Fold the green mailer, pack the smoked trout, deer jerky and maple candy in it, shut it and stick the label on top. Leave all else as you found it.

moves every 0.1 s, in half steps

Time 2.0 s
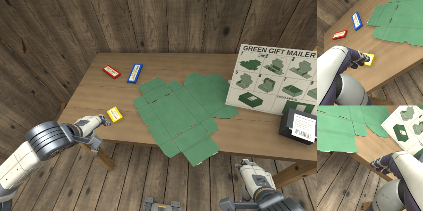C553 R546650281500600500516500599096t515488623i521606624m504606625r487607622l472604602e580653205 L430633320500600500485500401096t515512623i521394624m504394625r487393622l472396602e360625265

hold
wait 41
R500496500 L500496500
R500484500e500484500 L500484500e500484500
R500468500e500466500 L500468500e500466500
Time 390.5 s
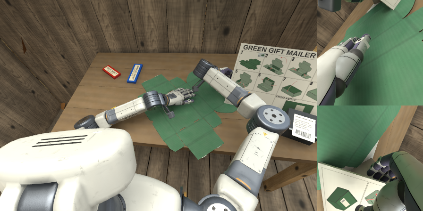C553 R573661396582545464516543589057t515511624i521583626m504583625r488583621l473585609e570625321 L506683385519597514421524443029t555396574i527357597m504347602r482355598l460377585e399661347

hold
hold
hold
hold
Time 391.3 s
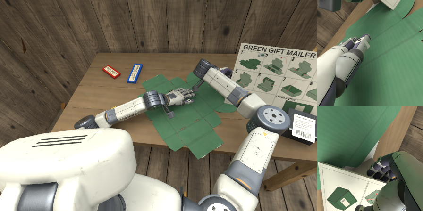C553 R573661396582545464516543589057t515511624i521583626m504583625r488583621l473585609e570625321 L506683385519597514421524443029t555396574i527357597m504347602r482355598l460377585e399661347

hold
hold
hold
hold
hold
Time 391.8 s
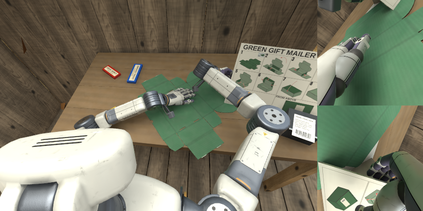C553 R573661396582545464516543589057t515511624i521583626m504583625r488583621l473585609e570625321 L506683385519597514421524443029t555396574i527357597m504347602r482355598l460377585e399661347

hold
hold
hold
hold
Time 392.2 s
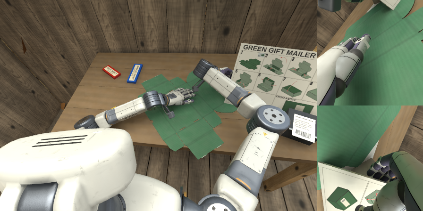C553 R573661396582545464516543589057t515511624i521583626m504583625r488583621l473585609e570625321 L506683385519597514421524443029t555396574i527357597m504347602r482355598l460377585e399661347

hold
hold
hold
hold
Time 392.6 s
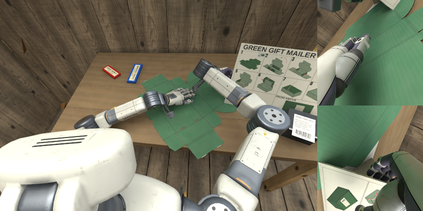C553 R573661396582545464516543589057t515511624i521583626m504583625r488583621l473585609e570625321 L506683385519597514421524443029t555396574i527357597m504347602r482355598l460377585e399661347

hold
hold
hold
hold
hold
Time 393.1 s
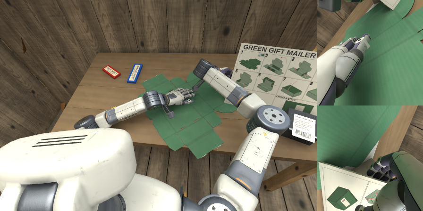C553 R573661396582545464516543589057t515511624i521583626m504583625r488583621l473585609e570625321 L506683385519597514421524443029t555396574i527357597m504347602r482355598l460377585e399661347

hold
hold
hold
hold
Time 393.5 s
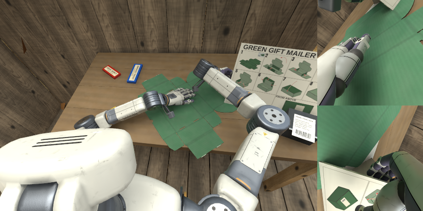C553 R573661396582545464516543589057t515511624i521583626m504583625r488583621l473585609e570625321 L506683385519597514421524443029t555396574i527357597m504347602r482355598l460377585e399661347

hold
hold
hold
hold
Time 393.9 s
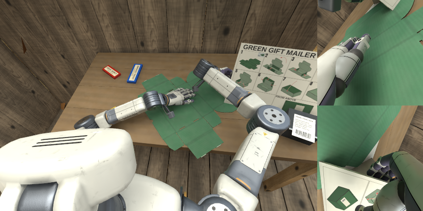C553 R573661396582545464516543589057t515511624i521583626m504583625r488583621l473585609e570625321 L506683385519597514421524443029t555396574i527357597m504347602r482355598l460377585e399661347

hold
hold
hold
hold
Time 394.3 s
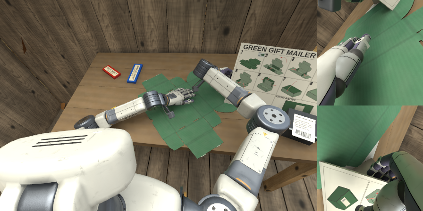C553 R573661396582545464516543589057t515511624i521583626m504583625r488583621l473585609e570625321 L506683385519597514421524443029t555396574i527357597m504347602r482355598l460377585e399661347

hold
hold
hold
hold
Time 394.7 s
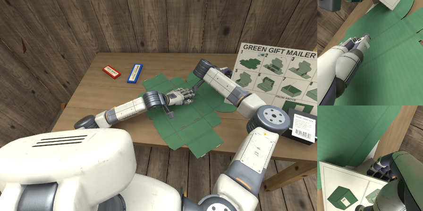C553 R573661396582545464516543589057t515511624i521583626m504583625r488583621l473585609e570625321 L506683385519597514421524443029t555396574i527357597m504347602r482355598l460377585e399661347

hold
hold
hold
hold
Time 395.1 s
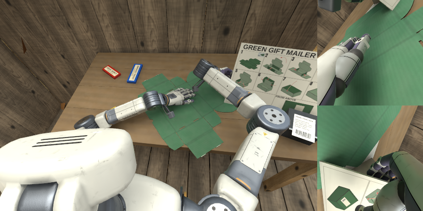C553 R573661396582545464516543589057t515511624i521583626m504583625r488583621l473585609e570625321 L506683385519597514421524443029t555396574i527357597m504347602r482355598l460377585e399661347

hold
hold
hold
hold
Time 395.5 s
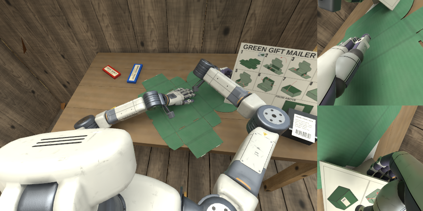C553 R573661396582545464516543589057t515511624i521583626m504583625r488583621l473585609e570625321 L506683385519597514421524443029t555396574i527357597m504347602r482355598l460377585e399661347

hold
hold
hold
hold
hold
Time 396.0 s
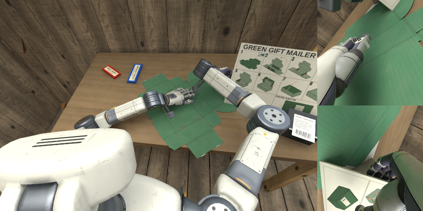C553 R573661396582545464516543589057t515511624i521583626m504583625r488583621l473585609e570625321 L506683385519597514421524443029t555396574i527357597m504347602r482355598l460377585e399661347

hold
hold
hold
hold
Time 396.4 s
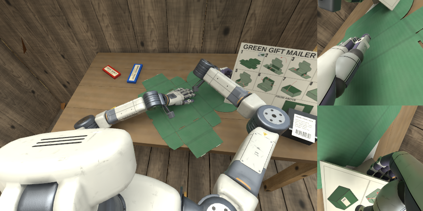C553 R573661396582545464516543589057t515511624i521583626m504583625r488583621l473585609e570625321 L506683385519597514421524443029t555396574i527357597m504347602r482355598l460377585e399661347

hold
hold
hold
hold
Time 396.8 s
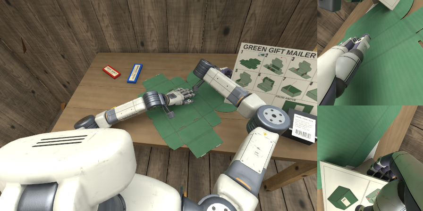C553 R573661396582545464516543589057t515511624i521583626m504583625r488583621l473585609e570625321 L506683385519597514421524443029t555396574i527357597m504347602r482355598l460377585e399661347

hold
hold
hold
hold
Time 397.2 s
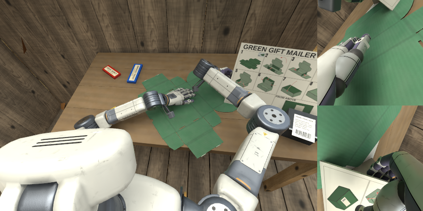C553 R573661396582545464516543589057t515511624i521583626m504583625r488583621l473585609e570625321 L506683385519597514421524443029t555396574i527357597m504347602r482355598l460377585e399661347

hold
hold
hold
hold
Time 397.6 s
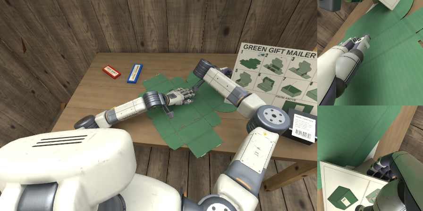C553 R573661396582545464516543589057t515511624i521583626m504583625r488583621l473585609e570625321 L506683385519597514421524443029t555396574i527357597m504347602r482355598l460377585e399661347

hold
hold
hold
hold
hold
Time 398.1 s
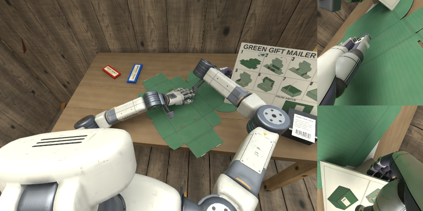C553 R573661396582545464516543589057t515511624i521583626m504583625r488583621l473585609e570625321 L506683385519597514421524443029t555396574i527357597m504347602r482355598l460377585e399661347

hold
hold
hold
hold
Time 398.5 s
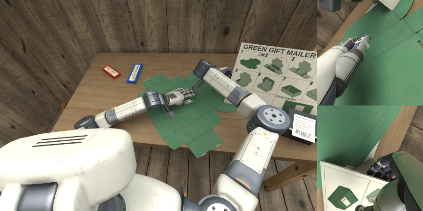C553 R573661396582545464516543589057t515511624i521583626m504583625r488583621l473585609e570625321 L506683385519597514421524443029t555396574i527357597m504347602r482355598l460377585e399661347

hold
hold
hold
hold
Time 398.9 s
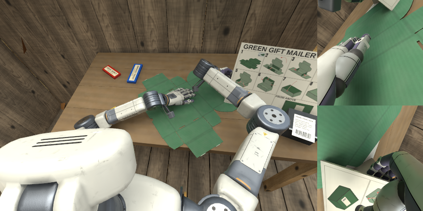C553 R573661396582545464516543589057t515511624i521583626m504583625r488583621l473585609e570625321 L506683385519597514421524443029t555396574i527357597m504347602r482355598l460377585e399661347

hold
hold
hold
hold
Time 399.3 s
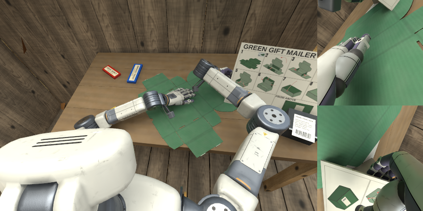C553 R573661396582545464516543589057t515511624i521583626m504583625r488583621l473585609e570625321 L506683385519597514421524443029t555396574i527357597m504347602r482355598l460377585e399661347

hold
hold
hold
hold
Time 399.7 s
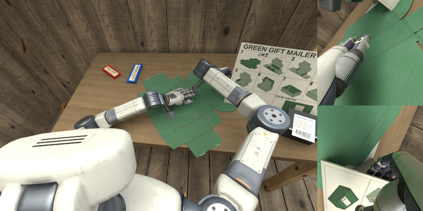C553 R573661396582545464516543589057t515511624i521583626m504583625r488583621l473585609e570625321 L506683385519597514421524443029t555396574i527357597m504347602r482355598l460377585e399661347

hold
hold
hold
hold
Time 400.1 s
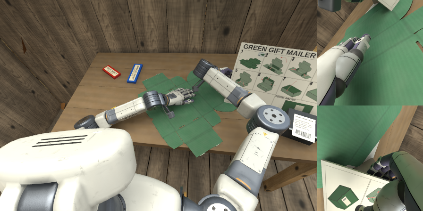C553 R573661396582545464516543589057t515511624i521583626m504583625r488583621l473585609e570625321 L506683385519597514421524443029t555396574i527357597m504347602r482355598l460377585e399661347

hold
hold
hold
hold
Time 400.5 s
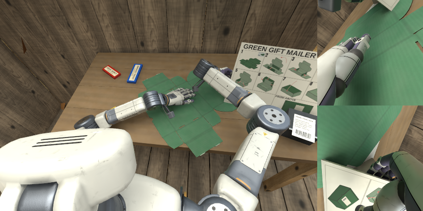C553 R573661396582545464516543589057t515511624i521583626m504583625r488583621l473585609e570625321 L506683385519597514421524443029t555396574i527357597m504347602r482355598l460377585e399661347

L464500524500502500500
L425500548500506500500
L403500560500508500500
L405500558500508500500e422474496
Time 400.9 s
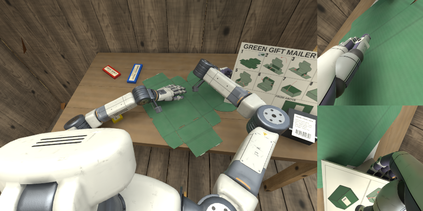C553 R573661396582545464516543589057t515511624i521583626m504583625r488583621l473585609e570625321 L492683394520597514419524447029t555396574i527357597m504347602r482355598l460377585e388659347

L406500559500506500500e428472495
L408500560500506500500
L408500560498508499500
L409502559498508499500
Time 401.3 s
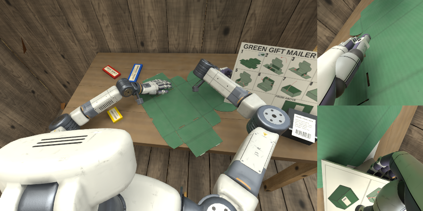C553 R573661396582545464516543589057t515511624i521583626m504583625r488583621l473585609e570625321 L475683405521597513417524450029t555396574i527357597m504347602r482355598l460377585e375654345

L423514548500506500500
L442528537
L468542520500502500500
L490550508
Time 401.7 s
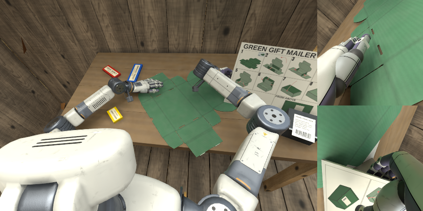C553 R573661396582545464516543589057t515511624i521583626m504583625r488583621l473585609e570625321 L462690413522597512415525453029t555396574i527357597m504347602r482355598l460377585e370654343

L500556500
L502552497
L500536488499498502500
L500528477497496505500m500501502r500502502
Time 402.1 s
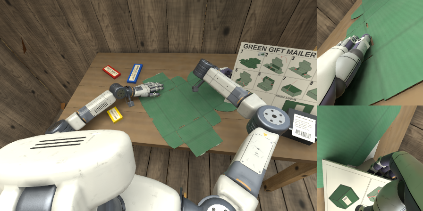C553 R573660396582545464516542589057t515511624i521583626m504583625r488583621l473585609e570625321 L462695412524596514416527453033t555396574i526354593m504343596r482352594l460377585e370658341

R501504503 L502522463496494507500m501505507r501503504
L501520453496492507500m501506508r501504505
L500518455496494507500r502505506
L501518465493496507500i502505506m502508509r502505506e489498495
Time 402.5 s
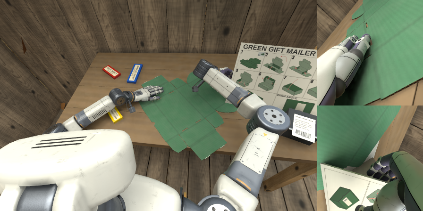C553 R573661396582545464516542589057t515511624i521583626m504583625r488583621l473585609e570626321 L463696405524596516419529448033t555396574i526353593m503342596r481352594l460377585e366660337

L501518479493498507500i502505506m502508510r502506507
L499518490i502505507r502506507
Li502506507m502508510r502506507
Lm502510511r502507508
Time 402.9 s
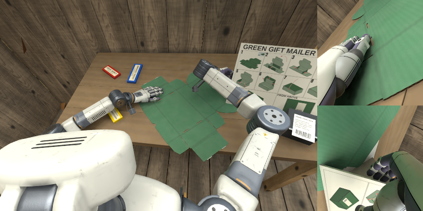C553 R573661396582545464516542589057t515511624i521583626m504583625r488583621l473585609e570626321 L463695403524596517420529447032t555396574i527355595m504343598r483353595l460377585e364659336

Li501505506m502510511
Li501507507m502510511r501507508
Li500506507
Lm501510510
Li499506506r500506506
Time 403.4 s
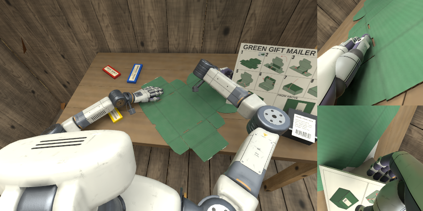C553 R573661396582545464516542589057t515511624i521583626m504583625r488583621l473585609e570626321 L463695403525595517420530448030t555396574i528356597m505346601r483355598l460377585e364659336

Li499505505m500510510
Li499505505
Lm500510510
Lr500505505
Li499505505r499505505
Lm500510510
Lm500510511r499504505
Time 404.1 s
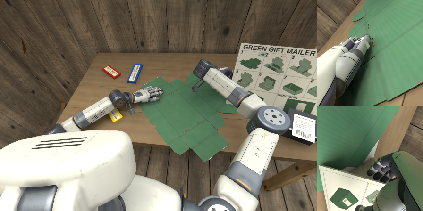C553 R573661395582545464516542589057t515511624i521583626m504583625r488583621l473585609e570626321 L463695403525595517420530448029t555396574i527357597m505346601r483356598l460377585e364659336

Li499505505
Lr500504504
Lm500510510r500504504
Li499505506m500511510
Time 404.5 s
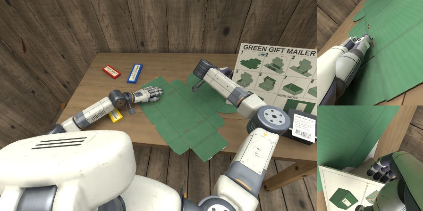C553 R573661396582545464516542589057t515511624i521583626m504583625r488583621l473585609e570626321 L463695403525595517420530448029t555396574i527357597m504346601r482356598l460377585e364659336

Lm500510510
Li499505505m500511511
Li499504505r500503503
hold
hold
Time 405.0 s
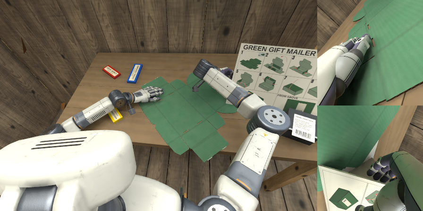C553 R573661396582545464516542589057t515511624i521583626m504583625r488583621l473585609e570626321 L463695403525595517420530448030t555396574i527356597m504346601r482356598l460377585e364659336

Li499504504
Lm501511511
hold
Lm501512512
Lr499503503
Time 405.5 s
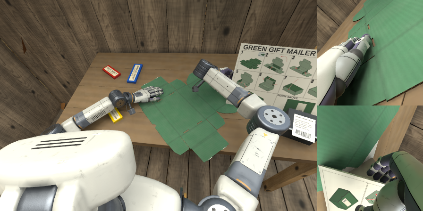C553 R573661396582545464516542589057t515511624i521583626m504583625r488583621l473585609e570626321 L463695403525595517420530448030t555396574i527357597m504346601r482356598l460377585e364659336

hold
hold
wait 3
Lm501513513r500503503
hold
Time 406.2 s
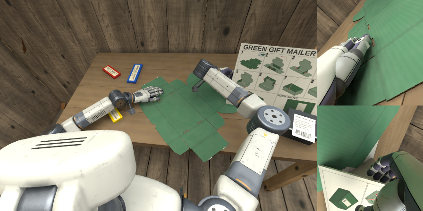C553 R573661396582545464516542589057t515511624i521583626m504583625r488583621l473585609e570626321 L463695403525595517420530448030t555396574i527357597m504346601r482356598l460377585e364659336

Li500505504r500503504
hold
Lr500502503
Li499503504
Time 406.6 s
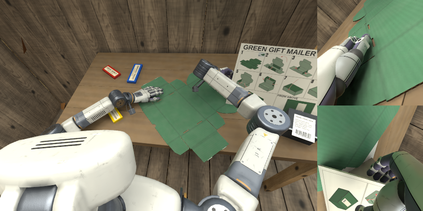C553 R573661396582545464516542589057t515511624i521583626m504583625r488583621l473585609e570626321 L463695403525595517420530448029t555396574i527357597m505346601r483355598l460377585e364659336

Li499503503m500514513r500502502
Li499503504r500503503
Li500504505
Lr499502502
hold
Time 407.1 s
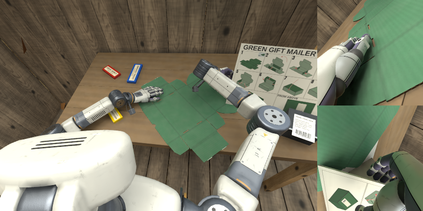C553 R573661396582545464516542589057t515511624i521583626m504583625r488583621l473585609e570626321 L463695403525595517420530448029t555396574i527357597m504346601r482355598l460377585e364659336

hold
Lm500514513
hold
Li500504504
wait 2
Li500503503m500514513
Lr500501501
hold
